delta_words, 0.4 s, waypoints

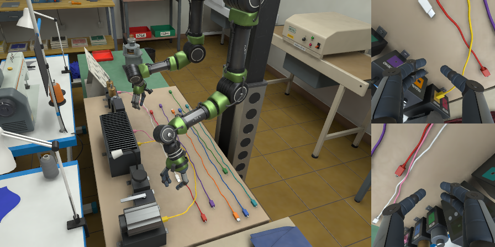R -235 875 1404, -7 100 -4, -39 -6 -92, 27, tips 0 -23 146, 12 22 147, -12 22 147. L -17 882 810, -12 99 -4, 90 9 -43, 28, tips 0 23 146, 12 -22 147, -12 -22 147. Base. Camera 1768, 2 58 82, 100 -4 0

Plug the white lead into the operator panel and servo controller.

R left 30 down 3 away 184 tipaway 2 cw 33t500500500i500500500m500500500 L right 7 up 2 away 80 ccw 30 tipleft 1t500500500i500500500m500500500 B500500500
